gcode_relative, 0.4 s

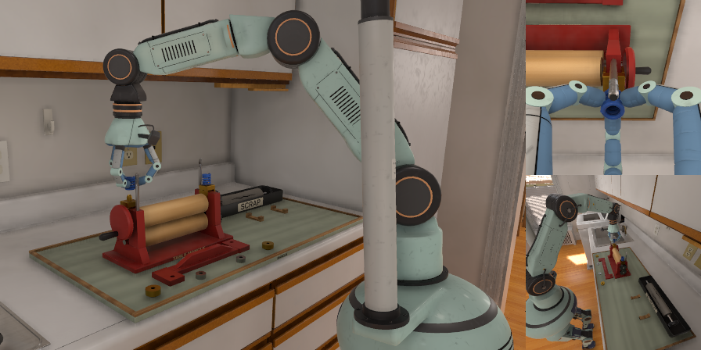R 459 326 189, -1 0 -100, 49 87 0, 18, tips 0 -18 132, 15 8 132, -15 8 132. Base. Camera -379 868 426, 63 -75 -21, -76 -65 4

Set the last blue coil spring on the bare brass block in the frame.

G91 G1 X1.5 Y0.5 Z-11.3 A0.0 B0.0 C0.0 S3.4
M100 (index) 1.5 -0.4 0.1
